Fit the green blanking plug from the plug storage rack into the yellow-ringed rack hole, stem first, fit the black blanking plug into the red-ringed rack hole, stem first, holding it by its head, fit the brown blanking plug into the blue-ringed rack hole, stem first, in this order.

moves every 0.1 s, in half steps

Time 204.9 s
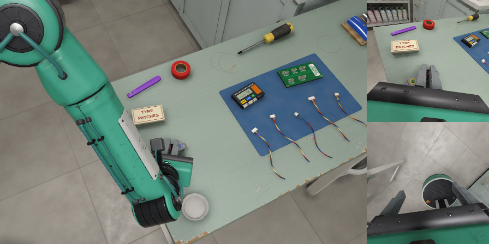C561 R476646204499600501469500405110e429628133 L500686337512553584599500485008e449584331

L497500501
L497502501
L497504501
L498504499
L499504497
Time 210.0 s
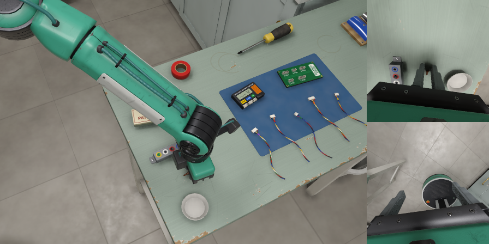C561 R476646204499600501469500405110e429628133 L513694321500600500536500407016e435594351

hold
hold
L496498498500500500497
L496498498500500500496
hold
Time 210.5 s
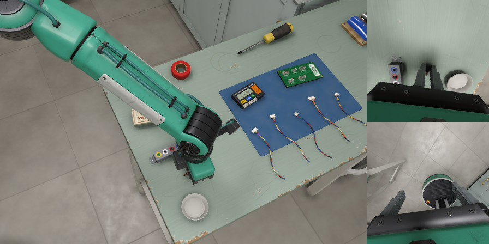C561 R476646204499600501469500405110e429628133 L513695321500600500536500407012e435594351

L498496499500500500497
hold
L496496500500500500497
hold
hold
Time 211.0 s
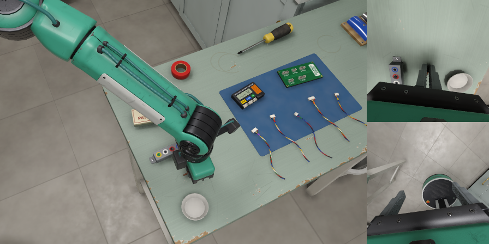C561 R476646204499600501469500405110e429628133 L512695321500600500536500407007e435594351

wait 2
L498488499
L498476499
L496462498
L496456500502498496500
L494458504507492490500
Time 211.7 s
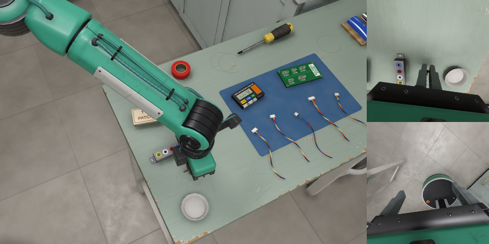C561 R476646204499600501469500405110e429628133 L512688321501600500536500407007e433592353

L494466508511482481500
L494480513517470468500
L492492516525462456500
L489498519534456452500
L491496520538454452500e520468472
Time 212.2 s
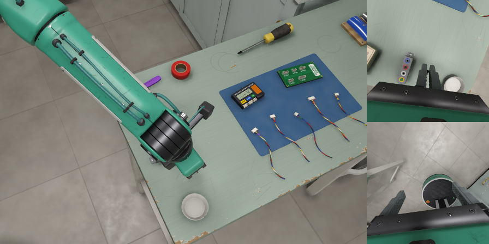C561 R476646204499600500469500405110e429628133 L511684325529593523561501421007e426586356

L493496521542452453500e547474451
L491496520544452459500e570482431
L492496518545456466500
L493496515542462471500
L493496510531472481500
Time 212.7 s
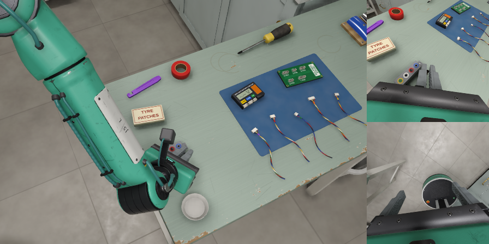C561 R476646204499600501469500405110e429628133 L509684331538561569587500452007e442582339

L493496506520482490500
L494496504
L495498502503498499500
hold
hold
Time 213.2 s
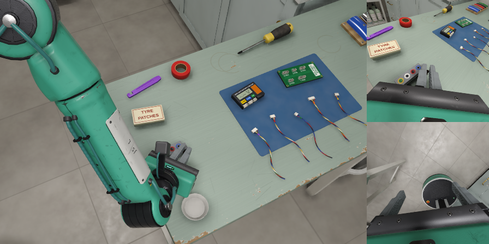C561 R476646204499600501469500405110e429628133 L508684332535553577591500459007e447583333

hold
hold
L495496506
L491498515
L485500524
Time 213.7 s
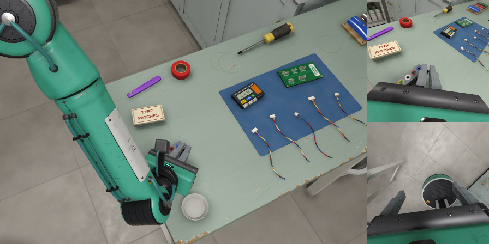C561 R476646204499600501469500405110e429628133 L508684333535553577591500459007e446583334

L483502527
L485502524
L489504519
hold
hold
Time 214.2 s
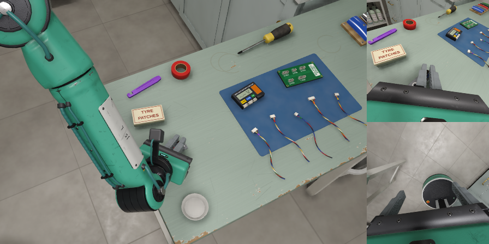C561 R476646204499600501469500405110e429628133 L505685339535553577591500459007e443583339

L496496498
hold
hold
L497500501
L497502501
L497502501
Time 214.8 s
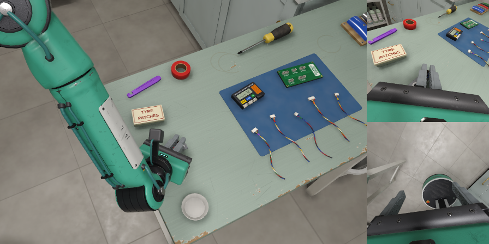C561 R476646204499600501469500405110e429628133 L505686339535553577591500459007e443584339

L497502501
L497502501
L496504498
L497504496
L497502496
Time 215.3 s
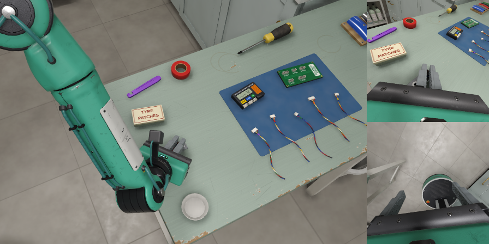C561 R476646204499600501469500405110e429628133 L505687339535553577591500459007e444585338

L496500494
L496502494
L496502494
L495502496
hold
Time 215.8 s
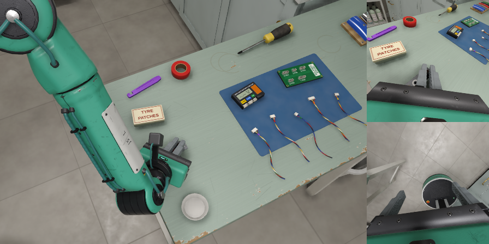C561 R476646204499600501469500405110e429628133 L505688339535553577591500459007e445585337

hold
hold
L496496498500498500506
hold
hold
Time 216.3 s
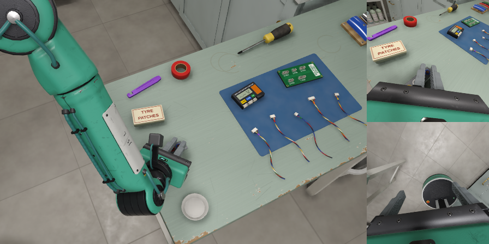C561 R476646204499600501469500405110e429628133 L505689338534553578591500459013e445585337

L498498499
L498494499
L498486499
L495472496500500500537
L491458487
